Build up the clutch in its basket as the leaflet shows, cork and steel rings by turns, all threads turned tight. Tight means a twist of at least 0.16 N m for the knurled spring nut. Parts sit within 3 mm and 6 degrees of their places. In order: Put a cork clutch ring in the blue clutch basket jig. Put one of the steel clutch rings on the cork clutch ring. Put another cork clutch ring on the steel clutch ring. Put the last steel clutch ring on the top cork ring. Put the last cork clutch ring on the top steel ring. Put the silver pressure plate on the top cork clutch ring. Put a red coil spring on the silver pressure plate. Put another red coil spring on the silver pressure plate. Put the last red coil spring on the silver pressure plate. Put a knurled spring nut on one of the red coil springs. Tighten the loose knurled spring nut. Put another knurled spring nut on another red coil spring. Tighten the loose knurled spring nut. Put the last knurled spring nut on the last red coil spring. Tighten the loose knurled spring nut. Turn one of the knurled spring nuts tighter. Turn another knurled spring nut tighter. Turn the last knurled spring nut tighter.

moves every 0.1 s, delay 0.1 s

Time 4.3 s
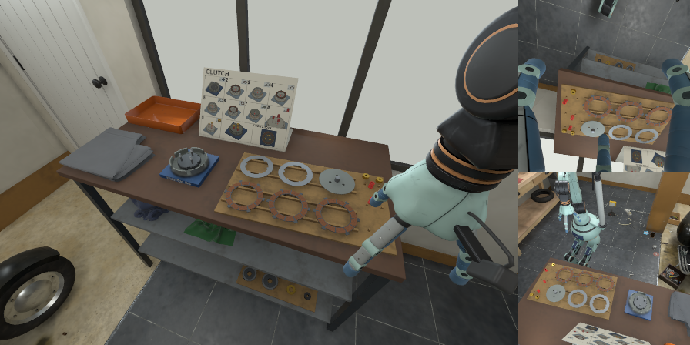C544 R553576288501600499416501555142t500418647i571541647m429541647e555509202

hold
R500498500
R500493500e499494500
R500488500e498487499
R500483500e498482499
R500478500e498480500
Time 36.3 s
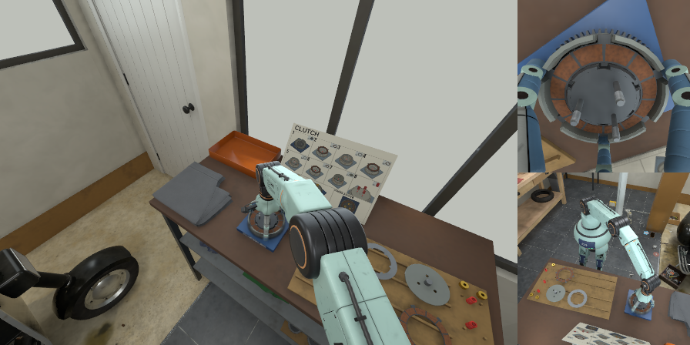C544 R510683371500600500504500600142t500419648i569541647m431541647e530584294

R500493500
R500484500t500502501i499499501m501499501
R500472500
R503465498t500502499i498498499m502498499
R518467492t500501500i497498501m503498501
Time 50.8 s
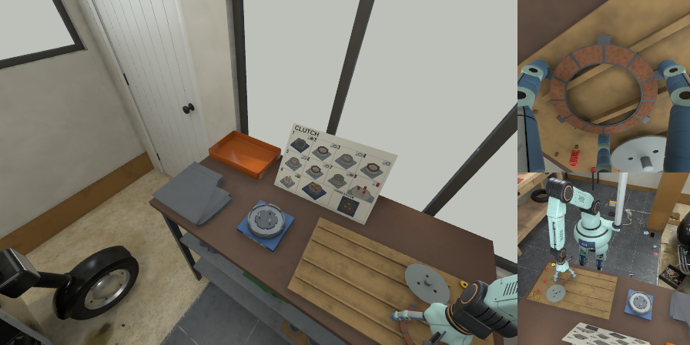C544 R619688280500600499499501600140t500422648i567539648m432539648e599543259

R495473504
R489466509
R475469521
R462477532500501500500
R454485538
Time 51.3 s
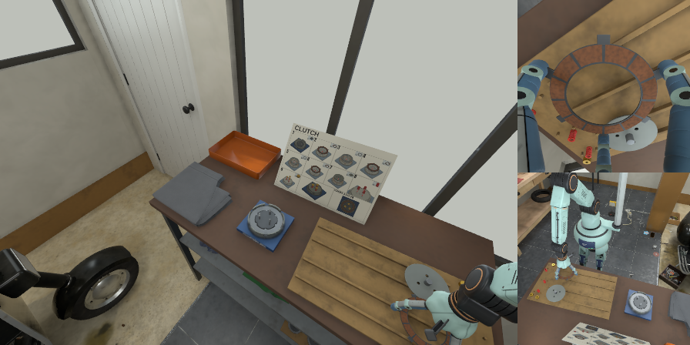C544 R611673287501600500499500600140t500422648i567539648m432539648e586532257

R451491541500501501500
R451494542
R452495540
R451495540501501501500
R450495542
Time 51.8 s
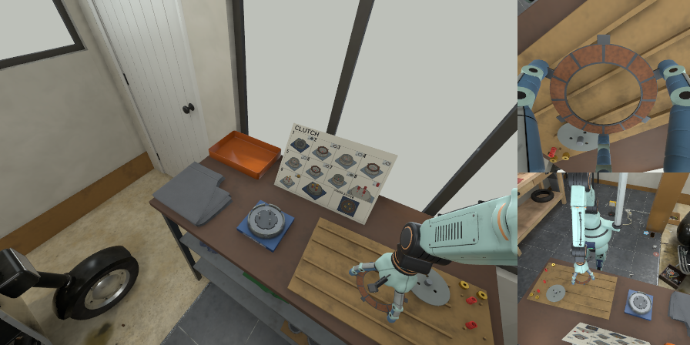C544 R585668309501600499501501600140t500422648i567539648m432539648e570533265

R450496542
R450497542500501501500
R451498541
R450499542
R451499541501501501500
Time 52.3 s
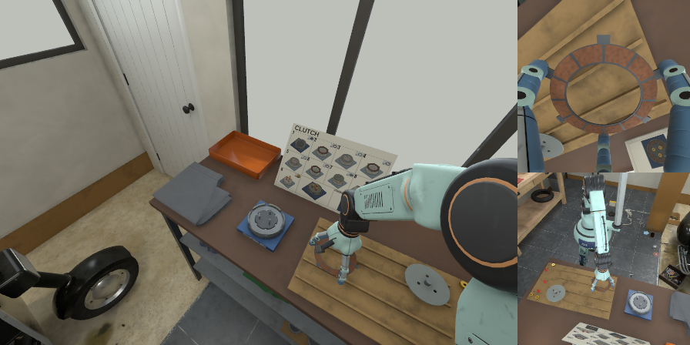C544 R557666331501600499503501600140t500422648i567539648m432539648e555540275

R451500541
R452500540
R452500540
R451501541501501501500
R453503540
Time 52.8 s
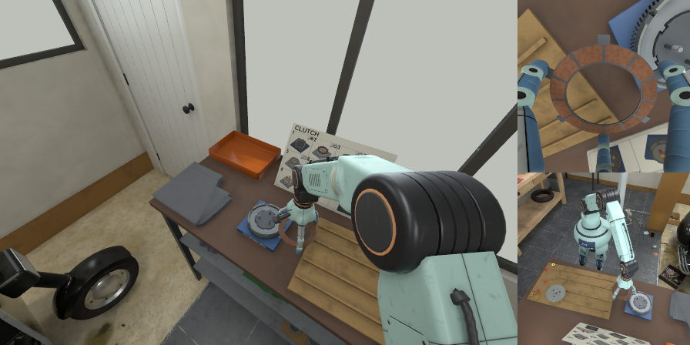C544 R530666354501600499504501600140t500422648i567539648m432539648e540556285

R459504534
R466504528
R476503520
R485503513
R493501506
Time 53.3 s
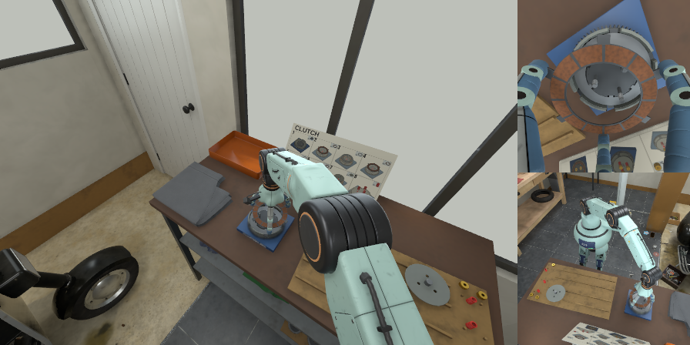C544 R511668369500600499505501600140t500422648i567539648m432539648e531574292

hold
hold
hold
R500509501
R500518501
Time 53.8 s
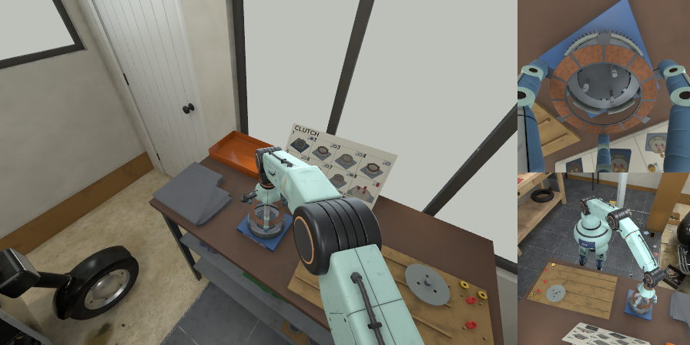C544 R510668370500600500505500600140t500422648i567539648m432539648e530576292

R501521501
R501519500
R500516500
R500512500
R500510500
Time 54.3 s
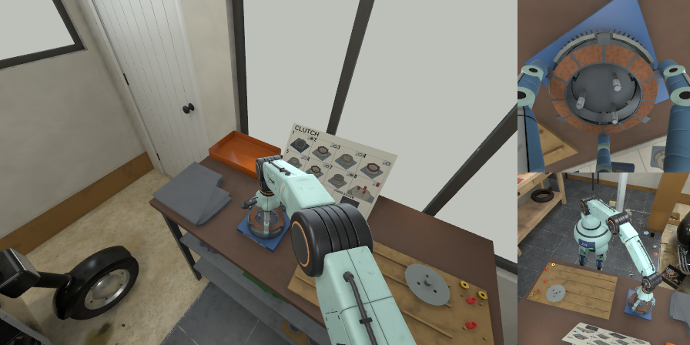C544 R510679371500600500505500600140t500422648i567539648m432539648e530582294

R500509500
R500506500t500515504i481488505m520490505
R500502500
hold
hold
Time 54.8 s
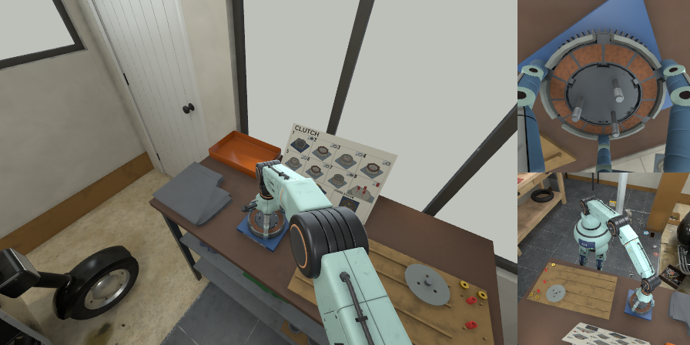C544 R510682371500600500505500600140t500421648i568539648m433539648e530583294

Rt500511503i485492504m514492504
Rt500504501i495497502m505497502
Rt500499500i501500500m499500500
hold
Ri499499500
R500500500
hold
R500499500i498499501
R500492500m502500501
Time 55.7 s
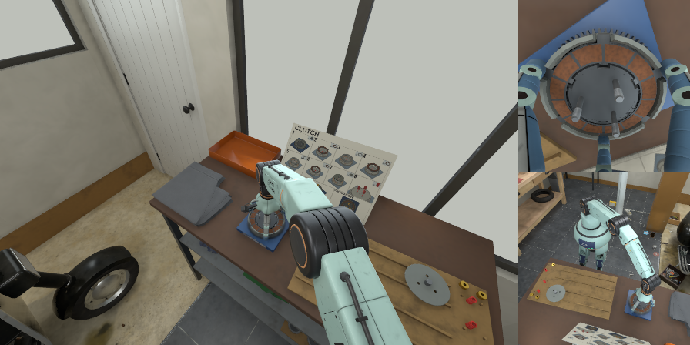C544 R510682371500600500505500600142t500419647i569539647m431540647e530583294

R500483500t500502501
R501471499
R506464497t500504499i497499499m502498499
R524471490499503500500t500509498i492497498m507495498
R544483481499505500500t500509498i493497498
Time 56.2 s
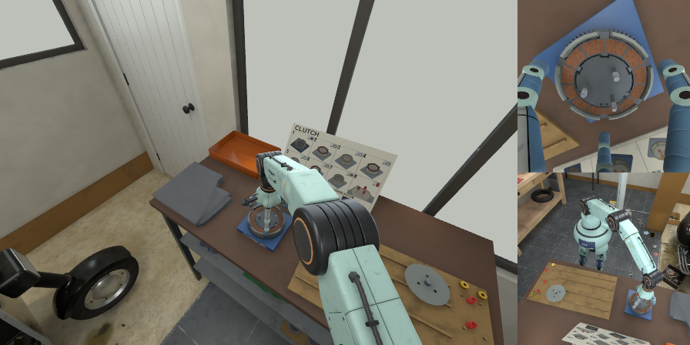C544 R512669370500600500505500600135t500424648i565537648m435538648e533570291

R555494476500506500500t500509499i492496499m507495499
R559499474500507500500t500507500i490494500m509494500
R560502474499507500500t500506500i490494500m510494500
R560502474499507499500t500506500i490494500m510494500
R560502475499507499500t500507500i490494500m510495500
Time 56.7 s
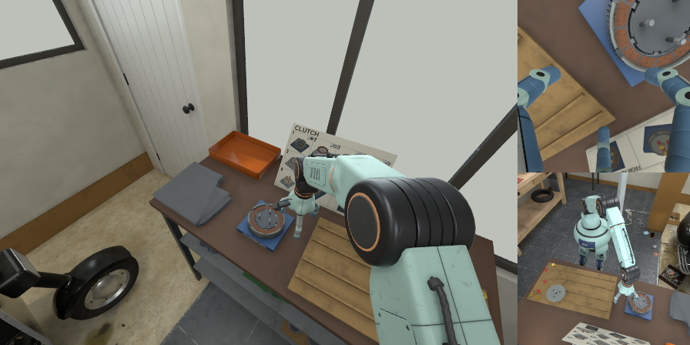C544 R543667356500600500518500598104t500437646i551529647m448529647e551553284

R559501475499506500500t500507500i490494500m510494500
R560502474500506500500t500508500i490494500m510494500
R559502474500507499500t500508500i490494500m510494500
R559502474499507499500t500509500i490494500m511494500
R560502474499507499500t500510500i489494500m511494500
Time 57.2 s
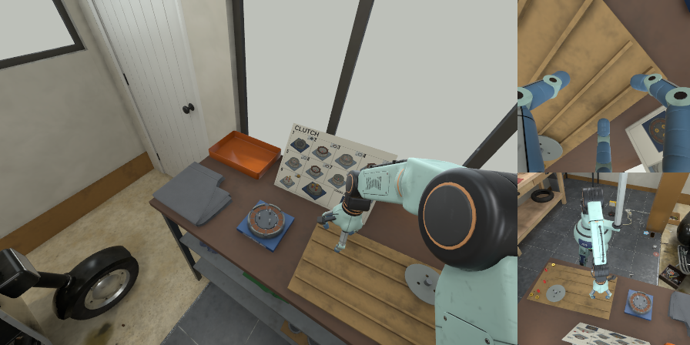C544 R577668342500600500530500595073t500449646i536520647m463521647e568546278

R559502474500507500500t500512500i490494500m511494500
R558502475500507500500t500512500i495497500m505497500
R561502474499507499500t500512500i496498500m504498500
R559502474499506499500t500502500m502499499
R558503475500506499500t500503499i492496498m508495498
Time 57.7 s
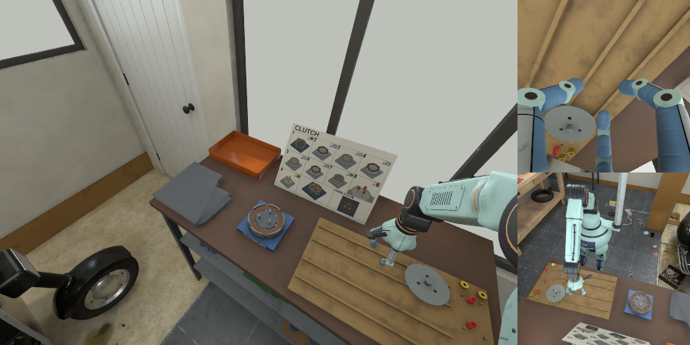C544 R610669328499600500542501591045t500467647i525514647m474515647e586546271

R556506476500506499500t500505500i499500500m501499500
R549510478500504499500t500504500i501501500
R541513482500503499500t500503501
R529513488
R517511493i501500500
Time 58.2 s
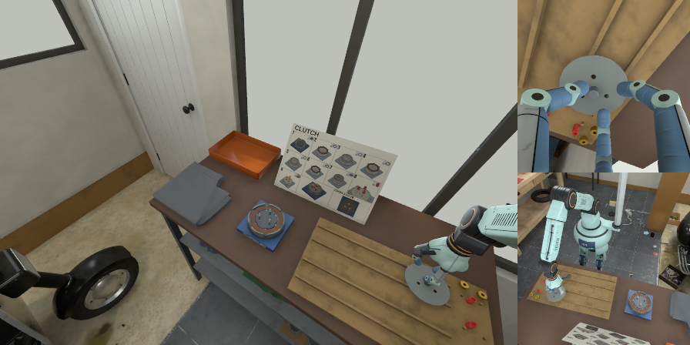C544 R636674317499600500550500587040t500471647i524514646m476513647e599552267

R507506497t500501500
R502502499
hold
hold
R499507498500499500500t500506500i496498500m504498500
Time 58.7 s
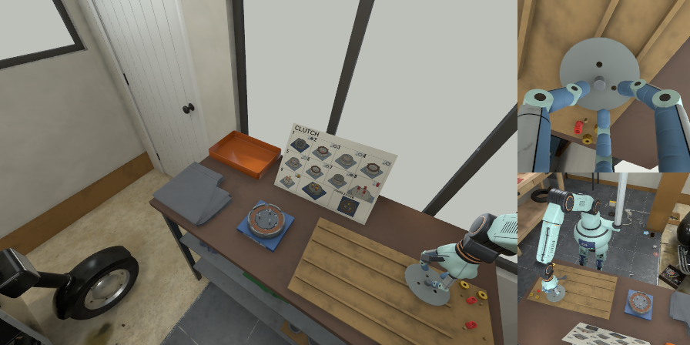C544 R640676315500600500550500587040t500472647i524514646m476514647e600553267

R498514495
R498517496i496498500m504498500
R499515498t500503499i497498499m503498499
R500511500t500507497i492495497m508495497
R500508500t500500499i499499500m501500500
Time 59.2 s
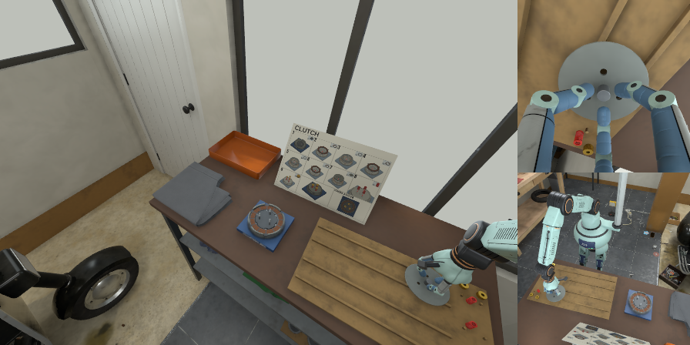C544 R639683314500600500549500587028t500479646i519511646m481511646e602557269

Rt500498501
hold
Rt500504501i496498501m504498501
Ri497498500m503498500
Rt500505498i494497497m506496497
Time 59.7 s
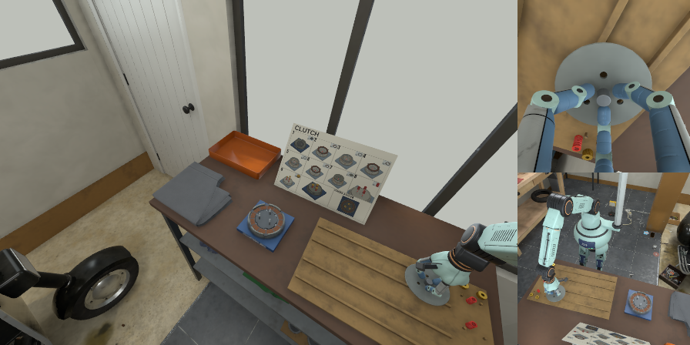C544 R639684314500600500549500587022t500481647i517510647m483510647e602557269

Rt500505500i496498500m504497500
hold
Rt500501500i499500500m501500500
Rt500505496i493496495m507496495
Rt500510493i487492491m513493491
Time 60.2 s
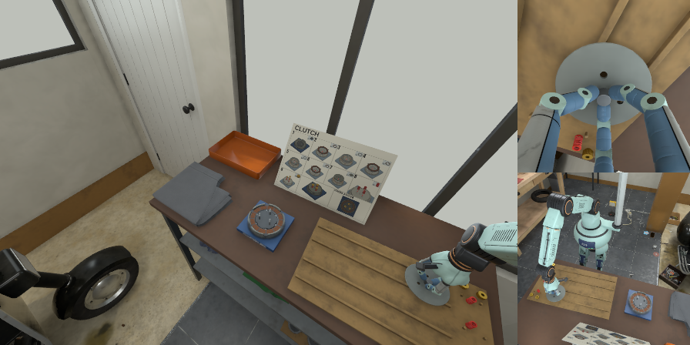C544 R639684314500600500549500587015t500484647i513508646m487508647e602557269

Rt500511494i487492491m514492491
Ri488493492m513493492
Ri488493493
hold
hold
R500493500
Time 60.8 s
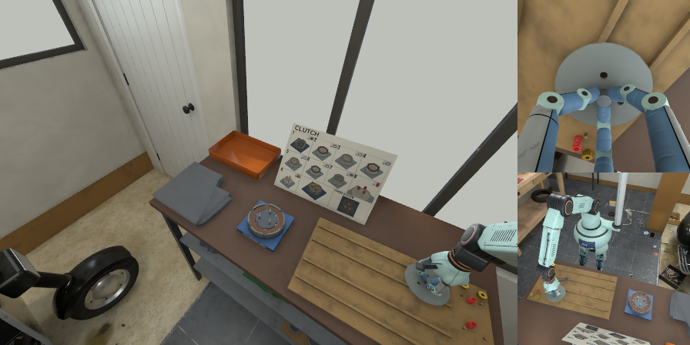C544 R639685314500600500549500587012t500485645i512507645m488507645e602557269

R498484501
R491475504
R482470508
R467475515
R452483522
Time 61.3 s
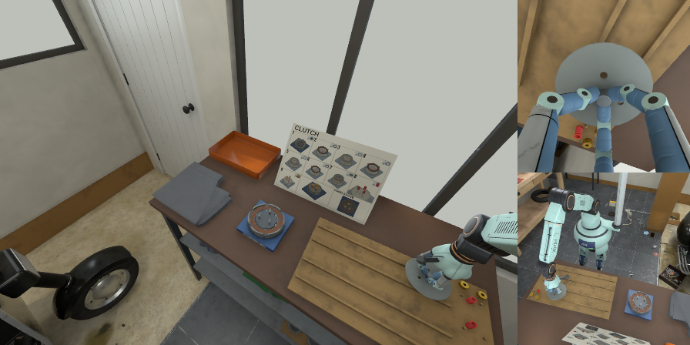C544 R633673316500600500549500587012t500485645i512507645m488507645e595548267

R445488525499501501500
R444490525
R443491526500501501500
R444492525
R443493525500501500500
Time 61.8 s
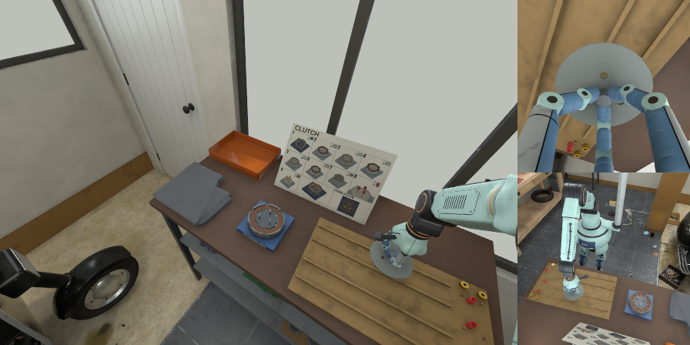C544 R603667330500600499550500587012t500485645i512507645m488507645e578544273

R443494525
R443495526500501501500
R443496526
R444497525501501501500
R442497525
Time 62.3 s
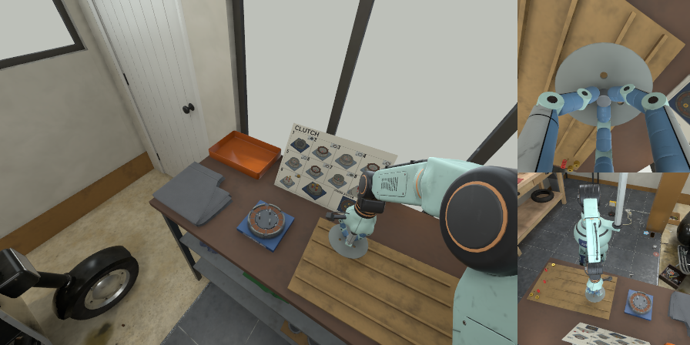C544 R571665344500600499552501586012t500485645i512507645m488507645e561546279

R443499525500501501500
R443499526
R444500525
R444500525500501500500
R444501525
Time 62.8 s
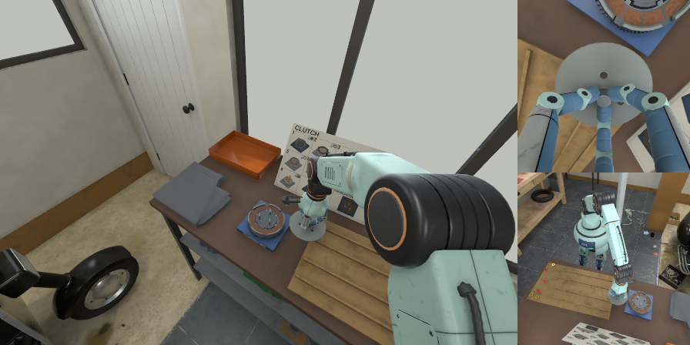C544 R539664357500600499553501585012t500485645i512507645m488507645e545556286

R445502525501501501500
R453503521
R462503517
R473503512
R482503508
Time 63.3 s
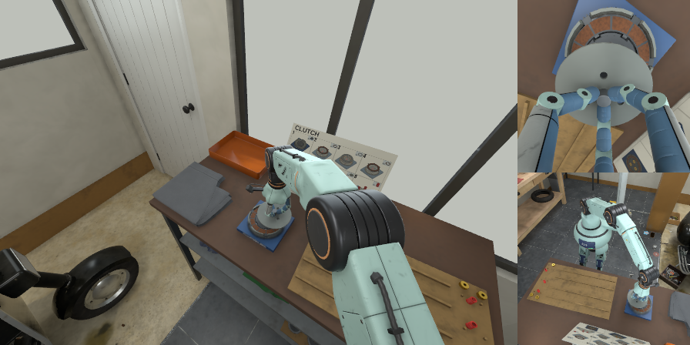C544 R513666369500600499554501584012t500485645i512507645m488507645e532572291

R492501504
R498500501
hold
hold
R500504500
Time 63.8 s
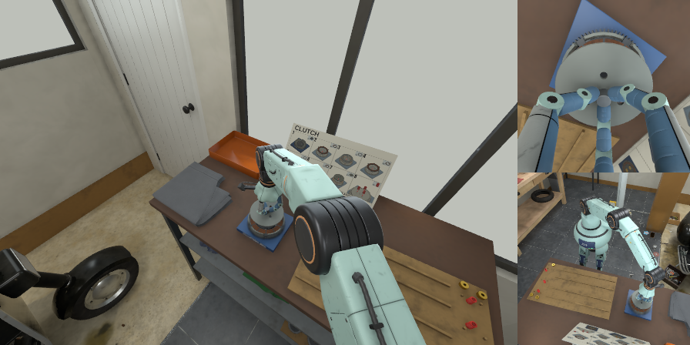C544 R510666370500600500554500584012t500485645i512507645m488507645e531574292

R500508500
R500508500
R500506500
R500506500
R500507500
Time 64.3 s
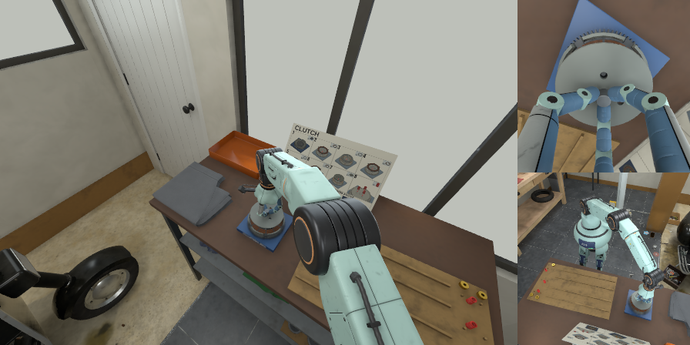C544 R510670370500600500554500584012t500485645i512507645m488507645e531576292

R501513500
R501518500
R500515500
R500509499
R500504499
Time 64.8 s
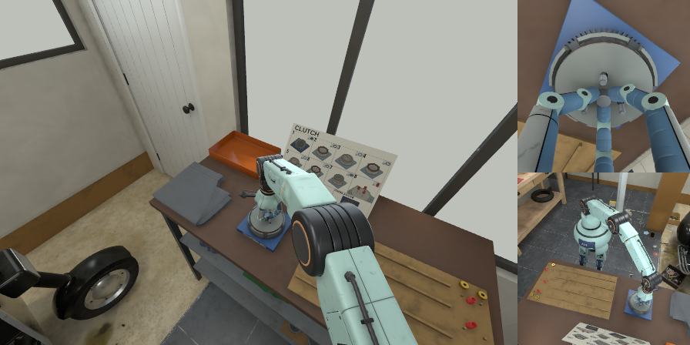C544 R510677370500600500554500584012t500485645i512507645m488507645e530580293

R500501500
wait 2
R500500500t500507497i490495495m510494495
Rt500502499i497498498m503498498
Rt500499500i501500500m499501500
Rt500497500i503502500m497502500
Rt500497500
hold
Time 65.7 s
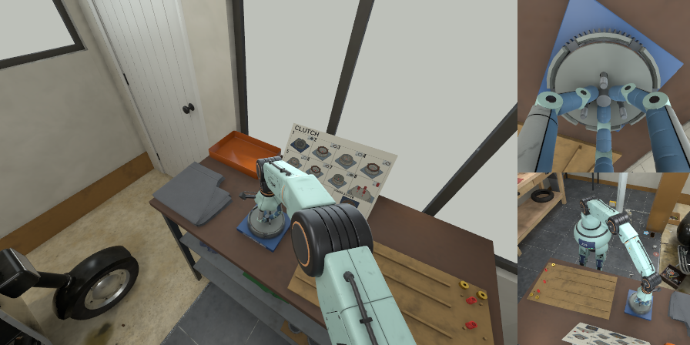C544 R510678370500600500554500584017t500483646i515508645m486508645e530581293

Rt500498500i502501500m498501500
Rt500498501i502501501m497502501
Rt500497500i502501501m497502501
Rt500498500i502501501
Rt500499501i502501501m498501501
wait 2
R500493500t500499500
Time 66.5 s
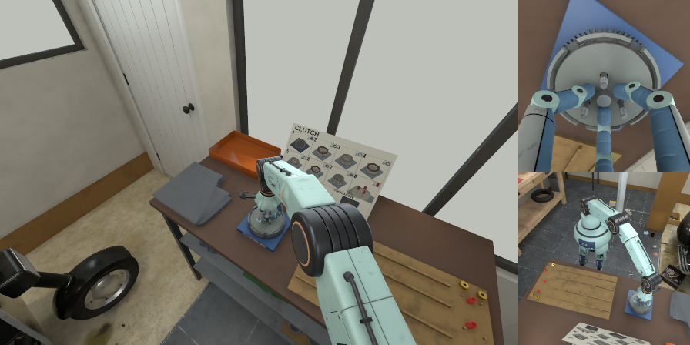C544 R510678370500600500554500584027t500479647i519511646m482511646e530581293

R500484500
R504473498
R511468493500499500500
R529478483500497500500
R547492473499495500500
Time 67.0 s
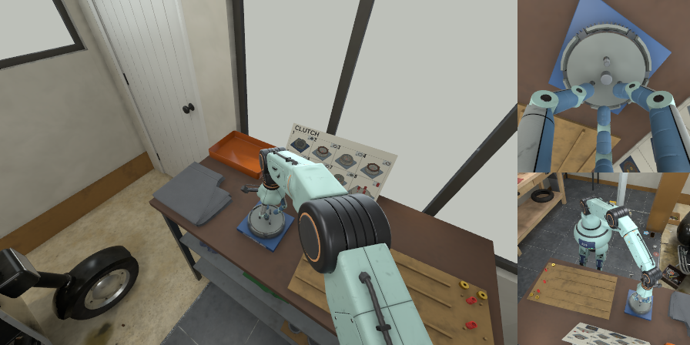C544 R517666367500600500552500585028t500478647i519511646m481511647e535567290

R555499469499494500500
R556501469500493500500
R555502469500494499500
R556502468499494499500
R556501468499493499500
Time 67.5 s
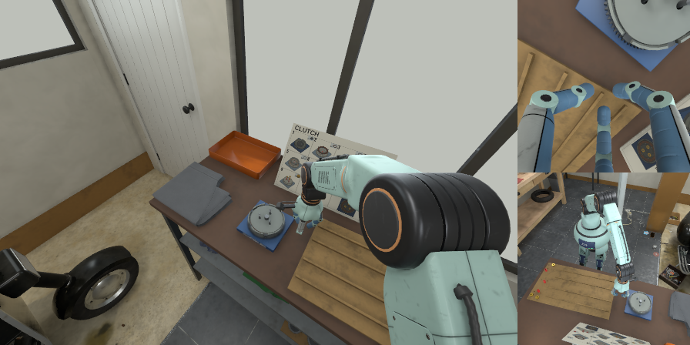C544 R547666350499600500541500591028t500478647i519511646m481511647e551549282

R556501468499493499500
R555501468499494500500
R555502469500494500500
R556502468500494499500
R555501469499494499500
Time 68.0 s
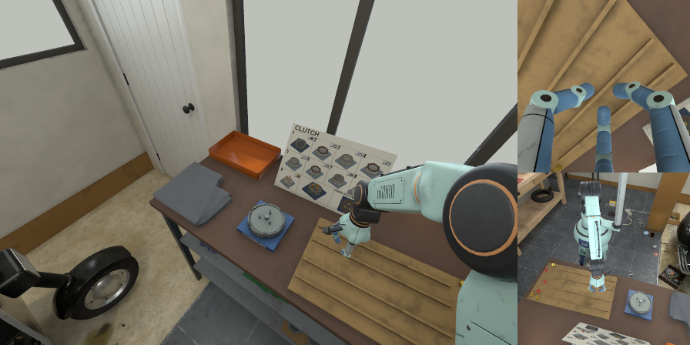C544 R579667332499600500530500596028t500478647i519511646m481511647e568541274

R555501469499494499500
R556502468500494499500
R556502468500494499500
R555501469499494499500
R556501468499493499500
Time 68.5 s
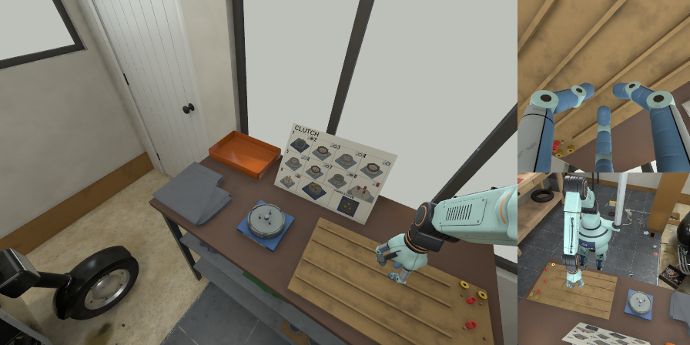C544 R609668315499600500518500598028t500478647i519511646m481511647e584539265

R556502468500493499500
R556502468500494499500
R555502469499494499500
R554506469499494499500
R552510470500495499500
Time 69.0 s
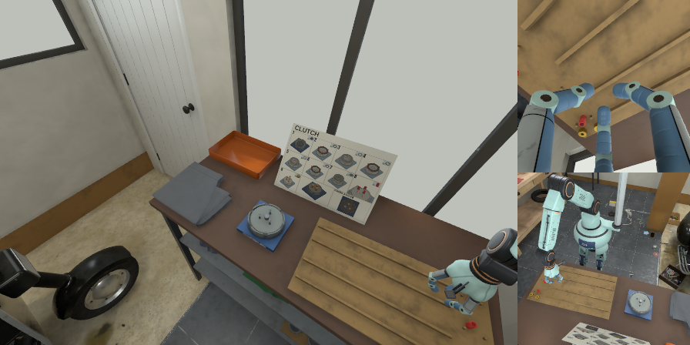C544 R640670297500600500505500600028t500478647i519511646m481511647e600542257

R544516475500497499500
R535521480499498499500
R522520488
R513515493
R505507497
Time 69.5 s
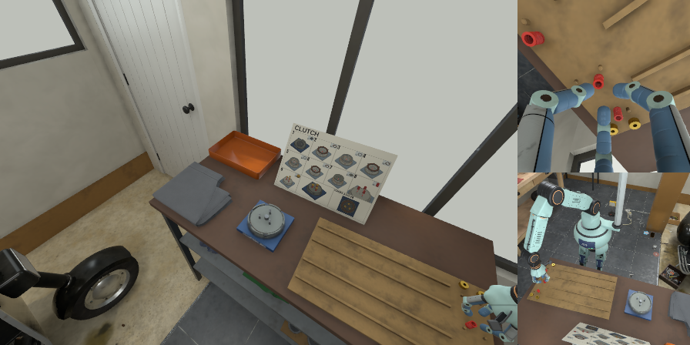C544 R657679288500600499502501600028t500478647i519511646m481511647e612551254

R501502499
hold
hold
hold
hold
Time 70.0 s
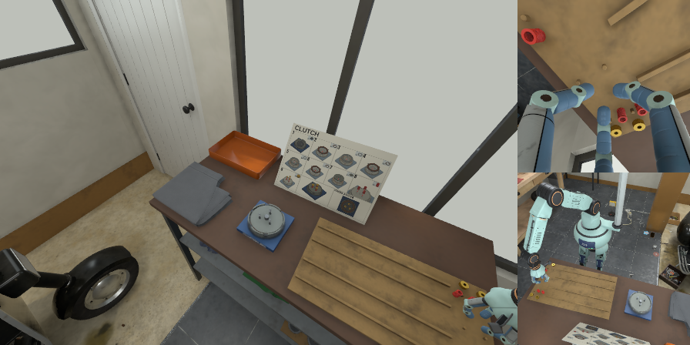C544 R657679287500600499502501600028t500478647i519511646m481511647e612551254

R501500505500501500500
R502500511501504500500
R504501518501507501500
R505500524500508500500
R506500526500509500500
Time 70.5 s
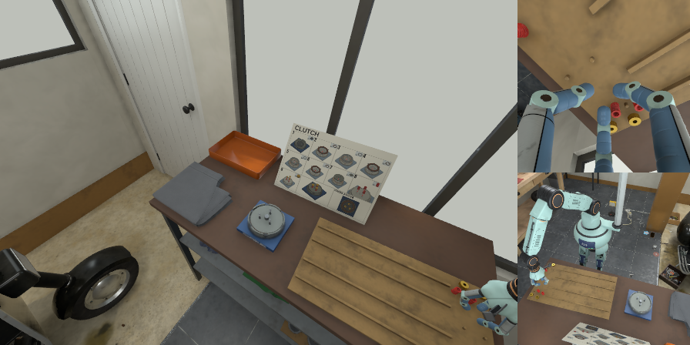C544 R659679295500600500511500599028t500478647i519511646m481511647e612554257

R505500525500509500500
R504500519500507500500
R503500513501505500500
R502500507
hold
